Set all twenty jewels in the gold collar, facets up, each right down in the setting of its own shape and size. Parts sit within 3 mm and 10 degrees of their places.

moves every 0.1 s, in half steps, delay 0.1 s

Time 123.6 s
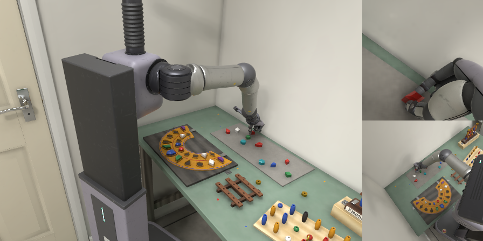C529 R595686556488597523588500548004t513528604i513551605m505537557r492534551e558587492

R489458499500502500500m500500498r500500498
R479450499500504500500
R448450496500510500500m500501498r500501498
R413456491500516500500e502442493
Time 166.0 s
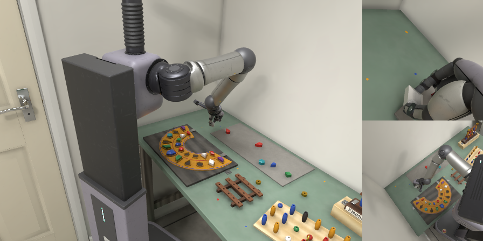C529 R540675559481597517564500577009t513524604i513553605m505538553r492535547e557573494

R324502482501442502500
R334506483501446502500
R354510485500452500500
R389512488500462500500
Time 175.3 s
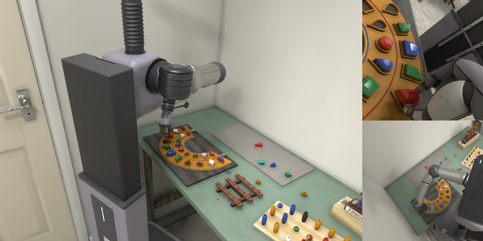C529 R486677531502600501471501404011t513523604i513553605m506538553r491536546e535593514

hold
hold
hold
R499500498
hold
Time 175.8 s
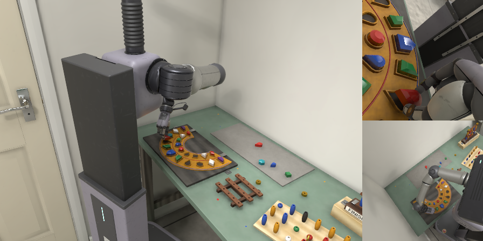C529 R484679531501600500467501406011t513523604i513553605m506538553r491536546e535595514

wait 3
R498502501
R500506500
R499510498497500499500
R499512498
R497512499
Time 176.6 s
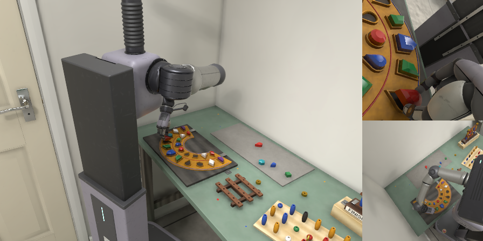C529 R484679531501600500467500406011t513523604i513553605m506538553r491536546e535595514

R498512501
R500512500
R499514498
R499512498
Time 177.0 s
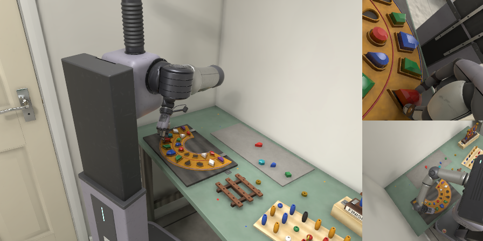C529 R484681531501600499467500406011t513523604i513553605m506538553r491536546e534597514

hold
hold
R498500501
hold
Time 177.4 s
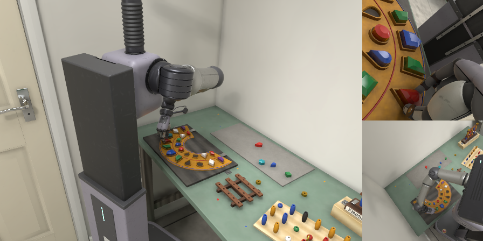C529 R484683530501600499467500406011t513523604i513553605m506538553r491536546e533598514

hold
Rt501509498i502491498
Rt500503499i500497499
Rt500499500i500501500
Rt500498500i500502500
Rt500497500i500503500
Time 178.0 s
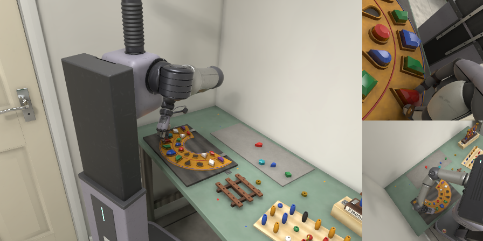C529 R484683531501600499467500406013t513521604i513554605m506538553r491536546e533598514

Rt500497500i500503500
hold
Rt500499500i500503500m500499502r500499502
Rm500499506r500498505
Ri500502500m500498506r500498507
Rm500500506
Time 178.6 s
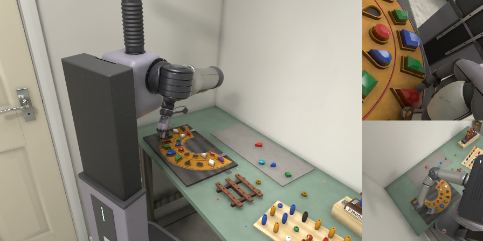C529 R484683531501600499467500406018t512518604i513559605m506537555r492535549e533598514

Rm500500504r500500504
R499496498
R499488498
R500480500m500500501r500500501
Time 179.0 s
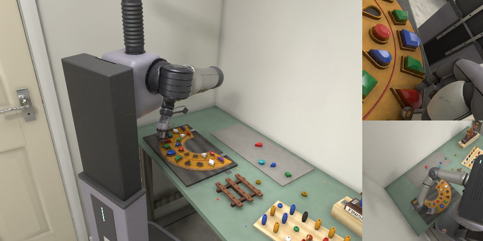C529 R484683530501600499467500406018t512518604i513560605m506536561r492534555e533598514

R506472500
R519466500499496498500t500498500i500502500
R550464498499490496500
R584468500498482494500
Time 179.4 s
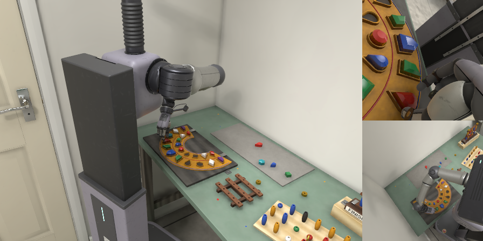C529 R485679530501600499468500405018t512518604i513561605m506536562r492534555e535595514

R624478499498474492500
R653486498497468490500
R671492496496464489500
R680496496498462488500
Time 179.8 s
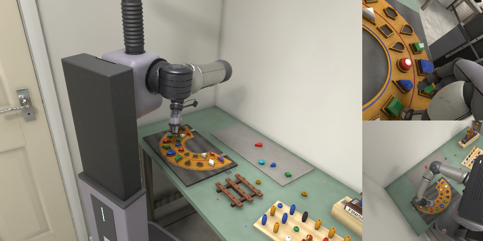C529 R502675531505600499479500402021t512516604i513562605m506536562r492534555e541589511

R682496497498462488500
R682498497500460487500
R682498497500460487500
R684498496502460487500
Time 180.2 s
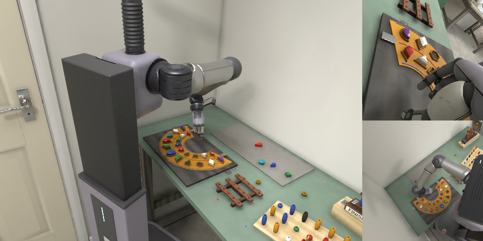C529 R531675530511599500500500400021t512516604i513562605m506536562r492534555e549585505

R684496496502462487500
R683498495502462487500
R683500495502460487500
R680502496504460486500
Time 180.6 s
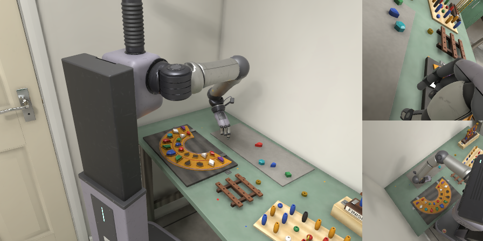C529 R560675530517599504521500402021t512516604i513562605m506536562r492534555e554582499

R670508497504462488500
R651512497504468488500
R615518498503474491500
R578518500504482492500
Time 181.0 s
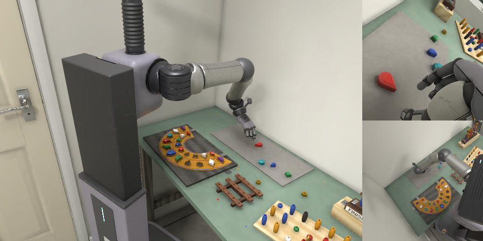C529 R588676530521597509540500408021t512516604i513562605m506536562r492534555e557583494

R542518501
R517514501
R504508501
hold
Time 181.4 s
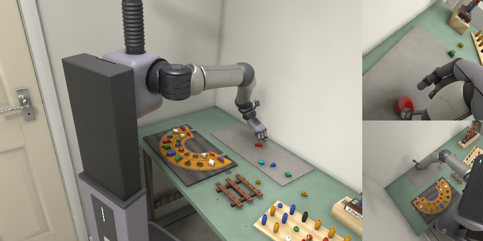C529 R598679529523597512547500412021t512516604i513562605m506536562r492534555e557587493

hold
hold
R496508501500502500500
R496518501500504500500
R496528501
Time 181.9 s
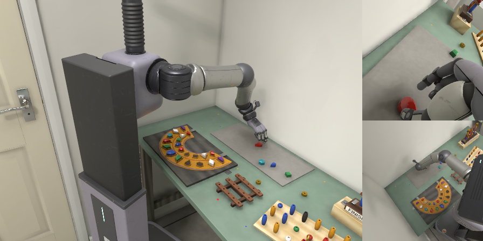C529 R598680530523596513547500412021t512516604i513562605m506536562r492534555e557588493

R496530501500504500500t500504500i500496500
R497524499t500505500i500495500
R497516499i500495500
R497508499t500504500i500495500
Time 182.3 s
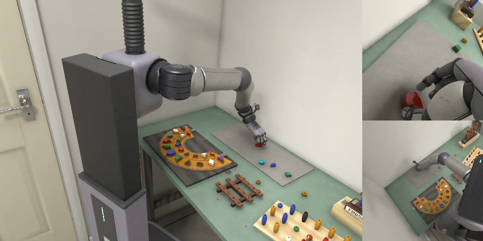C529 R598685530523597512545500411017t512519604i513559605m506536562r492534555e555592495

Rt500503500i500495500
R498500501t500503500
Rt500501500i500498499
Rt501505499i501494498m500500499r500500499
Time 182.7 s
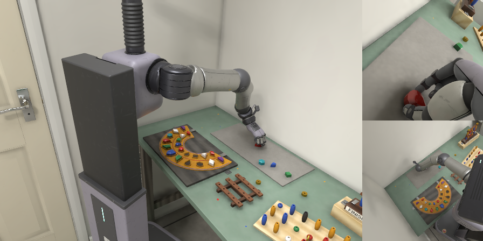C529 R598686530523597512545500411012t512522604i513555606m506536562r492534555e555593495

Rt501510497i502489496m500500497r500500497
Rt501512497i502488497
Rt501512497m500500497
R497496499m500500497r500500498
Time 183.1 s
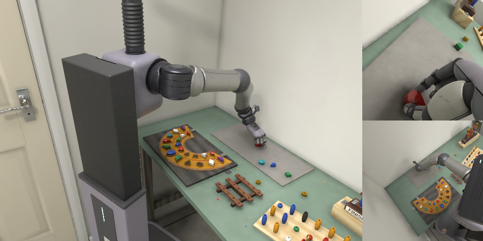C529 R598686530523597512545500411010t513523604i513554605m506536560r492534553e555593495

R497486499r500500498
R496472499500502500500m500500497r500500498
R491458497500506500500
R479450492500512500500m500500497r500500498
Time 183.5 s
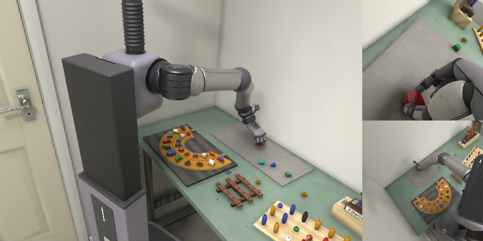C529 R598684530523597512545500410010t513523604i514554605m506536556r492534551e555592495

R451450480500530500500
R422456467500550500500
R387468451500572500500m500501499r500501498
R361480441498590501500
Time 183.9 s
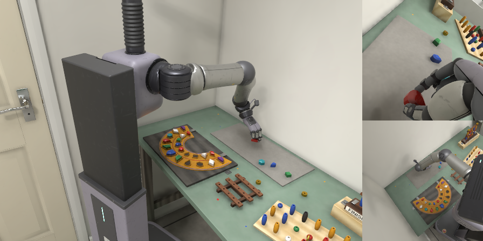C529 R590677526525596508528501404010t513523604i514554605m506537554r492534549e558585493

R343488432498602501500
R335494428498608501500
R335496426498610501500r500501499
R335498426498610501500
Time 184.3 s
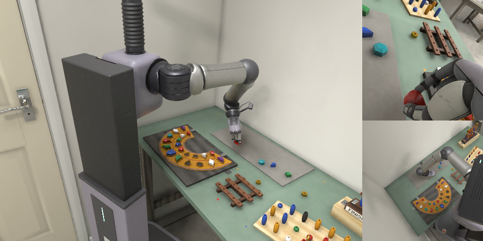C529 R567675515526596495475501403010t513523604i514554605m506537553r492535547e560582489

R335498426498610501500
R333498426498610501500
R333498426499612503500
R335500426499610503500
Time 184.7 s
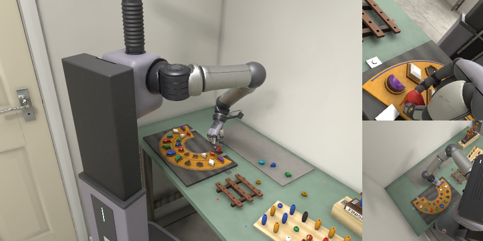C529 R541675503519596481425502434010t513523604i514554605m506537553r492536547e564582481

R347504430499604503500
R362508438501594502500
R394512453501572502500
R424514468501550502500
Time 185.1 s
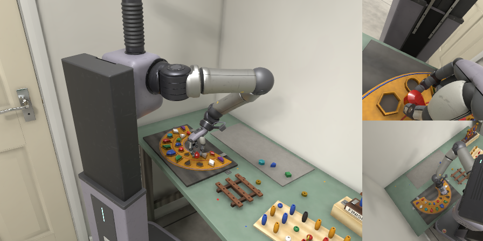C529 R518676492506596474402502482010t513523604i514554605m506537553r492536547e567583468

R456512483501528502500
R479510492
R491506499501506502500
hold
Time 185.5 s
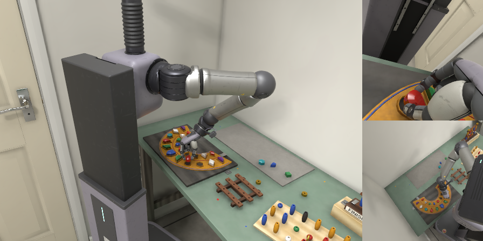C529 R510678489501597474400501499010t513523604i514554605m506537553r492536547e568585464

hold
hold
R498500501
R498504501500502500500
R498508501501506502500
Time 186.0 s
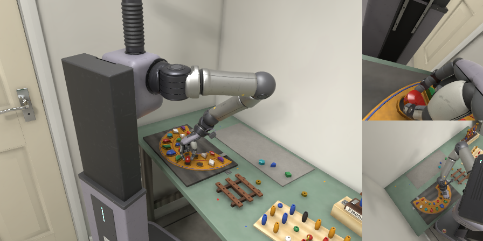C529 R510679489501597474400500499010t513523604i514554605m506537553r492536547e568585464

R498512501501508502500
R498514501501510502500
R498514501
R498514501
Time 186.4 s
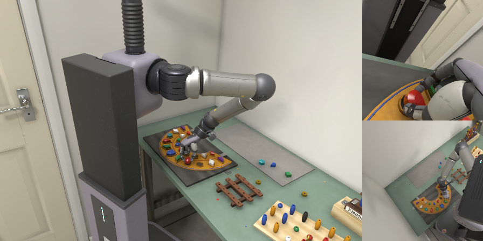C529 R510681489499597474400499504010t513523604i514554605m506537553r492536547e568586463

R498514501
R498512501
R498508501
hold
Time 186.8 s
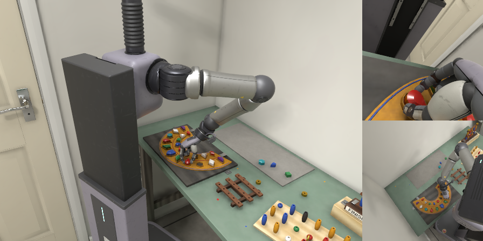C529 R510683489498597474400499505010t513523604i514554605m506537553r492536547e568588463

hold
R499502503
hold
hold
R498500501
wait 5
Rt501507498i500494498
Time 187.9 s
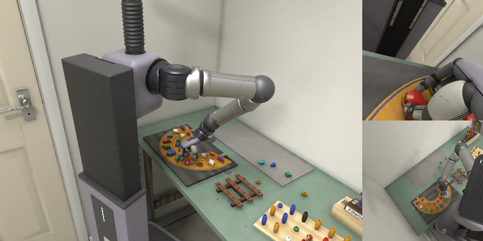C529 R510683489498597474400499505010t513523604i514554605m506537553r492536547e567588463

Rt500501500i500499500
Rt500499500i500501500
Rt500497500i501502500
Rt500496500i501504500
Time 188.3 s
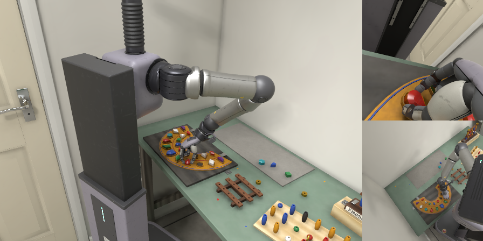C529 R510683489498597474400499505013t513521604i513555605m506537553r492536547e567588464

Ri500503500
Rt500499500i500503500m500499502r500499502
Ri499502500m500500505r500499504
Rt499500500m500499506r500500505
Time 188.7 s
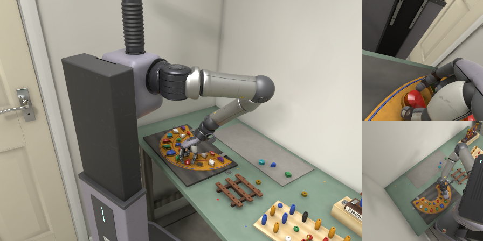C529 R510683489498597474400499505017t513518604i514559605m506537554r492535548e567588464

Ri499501500m500500505r500499505
R498498501m499500504r500499504
R498496501r500499503
R498492501m500500502r500500502
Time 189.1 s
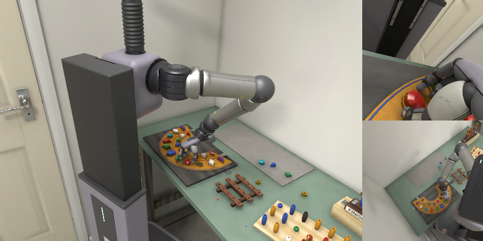C529 R510683489498597474400499505018t513518604i513560605m505537561r492534554e567588464

R498486501
R503478501500498500500m500500501r500500501
R508470499500496500500
R527466498501486502500
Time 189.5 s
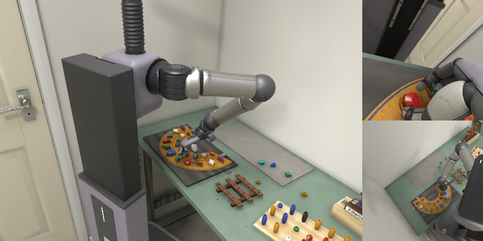C529 R510681489498597474400499504018t512518604i513560605m505536562r492534555e568587463

R556466492504472501500
R591472487506456500500
R623480483509440501500
R645488480509428501500
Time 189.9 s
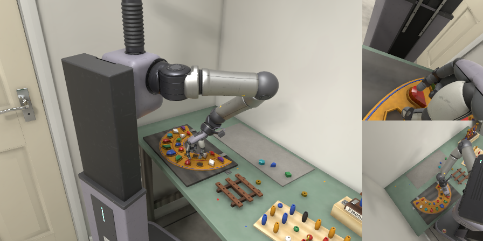C529 R520676487502597477401499488018t512518604i513560605m505536562r492534555e568583458

R659494477509422503500
R665498476510420505500
R668498474510418505500
R670498474508418506500
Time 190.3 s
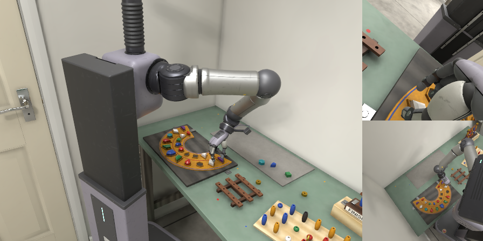C529 R545675484507599485414499449018t512518604i513560605m505536562r492534555e568580455

R670498474508418506500
R671498476507418508500
R671498476507416508500
R671500476505416509500
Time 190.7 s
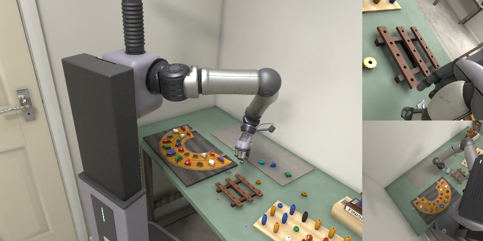C529 R572675481507600495444500417018t512518604i513560605m505536562r492534555e568579455

R671502476503416510500
R665504476501420508500
R653510477501426508500
R629514483500436506500
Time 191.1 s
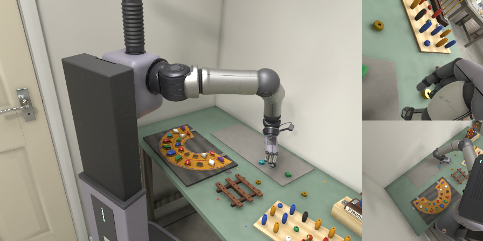C529 R599676477502600499485500401018t512518604i513560605m505536562r492534555e568580458

R595518488499452504500
R561518493501468502500
R530516496
R512512498
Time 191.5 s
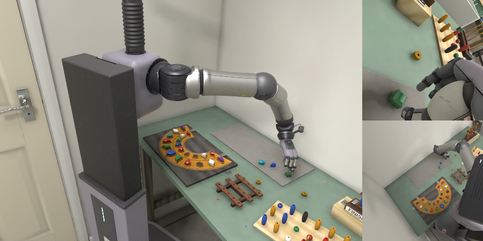C529 R613679475499600500510500401018t512518604i513560605m505536562r492534555e568585462

hold
hold
hold
hold
R498508501499498498500
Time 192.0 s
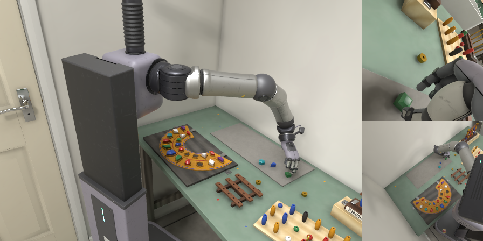C529 R614680475499600500512500401018t512518604i513560605m505536562r492534555e568586463

R498518501
R498526501500496500500
R496526501t500504500i500496500
R496522501500498500500t500505500i500495500
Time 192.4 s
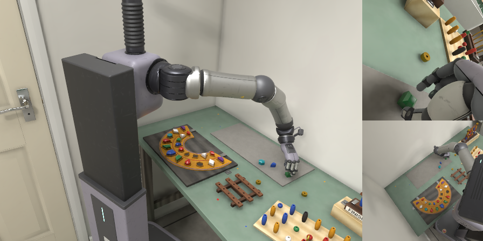C529 R614683475500600500513500401018t512518604i513560605m505536562r492534555e567588464

R498516501i500495500
Rt500504500i500495500
Rt500504500i500495500
Rt500504500i500496500
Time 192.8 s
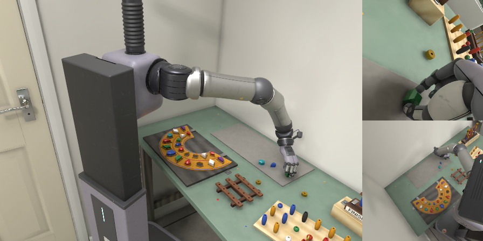C529 R614686475500600500514500401009t513524604i513554606m505536562r492534555e567591465

Rt500501499i500497499
Rt501505498i501493497m500500499r500500499
Rt501510497i502488496m500500497r500500497
Rt501513496i502488496
Ri502489497m500500497
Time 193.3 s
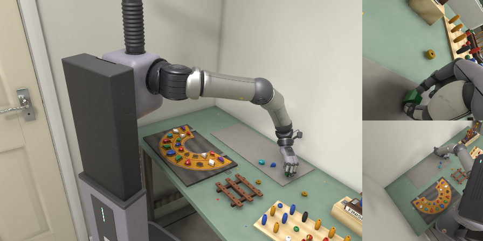C529 R614686475500600500514500401008t513524604i513552605m505537561r492534554e567591465

R498496501m500500497r500500498
R498486501t501512497r500500498
R496474501m500500497r500500498
R490460501
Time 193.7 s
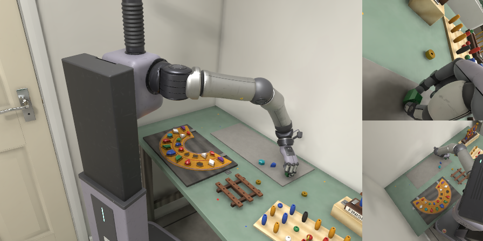C529 R614686475500600500514500401007t512525604i514552605m505537557r492534551e567590465

R478452505500502500500m500500498r500500498
R450450514500504500500m500500498
R415456524500508500500
R379468535500512500500m500501498r500501498
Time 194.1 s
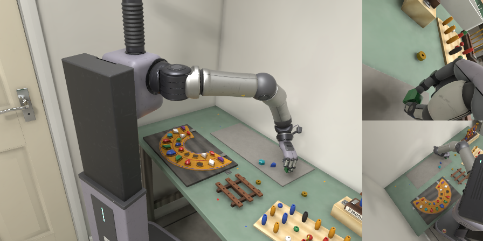C529 R612679476500600500513500401007t512525604i514552605m505537555r492534549e568584462

R350480543500516500500
R333488549498518501500e499480498
R325494549499520503500
R323496550499520503500t502511497r500501499
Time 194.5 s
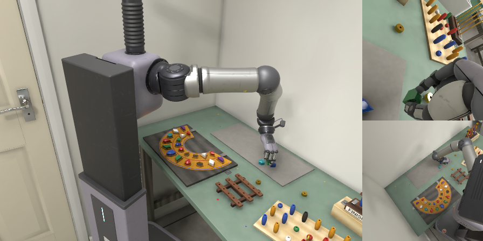C529 R591675482500600500506500400007t512525604i514552605m505538553r492535547e568578459

R321498550501520502500
R319500551501518502500
R319500551501518502500
R319500551499520503500
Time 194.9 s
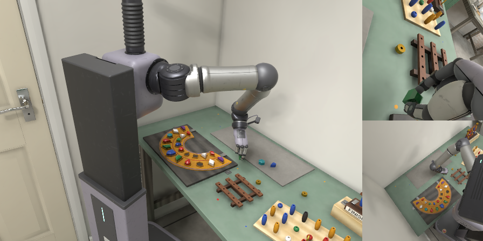C529 R563675490500600500496500400007t513525604i514552605m505538553r492536547e568578464

R320502548499520503500
R330506547499518503500
R347510542501516502500
R382514532501512502500e474536563
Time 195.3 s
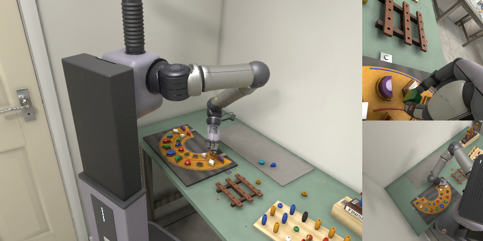C529 R536675498500600500486500401007t513525604i514552605m505538553r492536546e565581478

R419516522501510502500
R453514511
R477510506
hold
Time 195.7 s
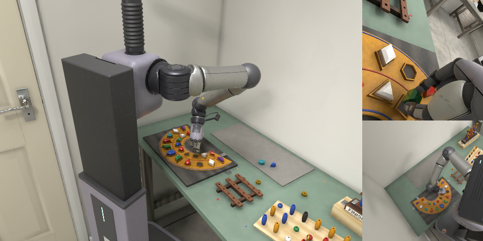C529 R521678502500600500480500402007t513525604i514552605m505538553r492536546e561586487

R496504501
hold
R498500501
hold
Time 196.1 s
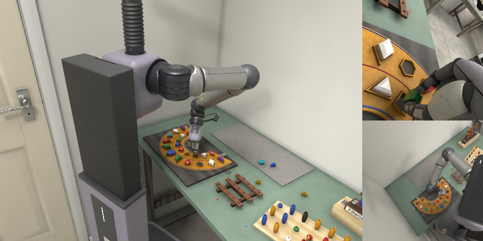C529 R520679502499600500479500402007t513525604i514552605m505538553r492536546e561586487

hold
R498500501
R498506501
R498510501502502499500
R498512501
R498512501
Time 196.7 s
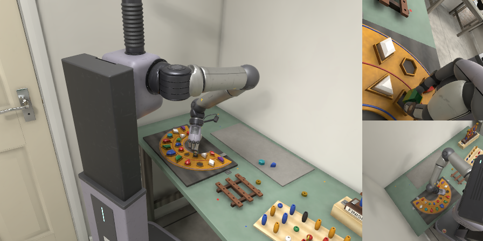C529 R519680502499600500479500402007t513525604i514552605m505538553r492536546e561587487

R498512501500502500500
R498512501
R498514501
hold
